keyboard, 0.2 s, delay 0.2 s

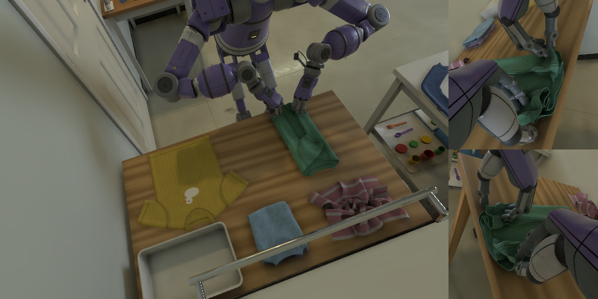R 105 837 655, 0 100 0, 89 0 -45, 0, tips 15 43 123, 22 55 125, 4 54 125, -12 51 122. L 218 856 687, -3 100 -5, 45 6 89, 32, tips 15 -23 124, 21 -70 125, 4 -70 125, -13 -71 122. Base. Camera 872, -10 86 50, 99 11 0

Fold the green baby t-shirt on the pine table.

L> w1 x9 thumb -1 2 1 index 0 0 -1 ring 0 2 0
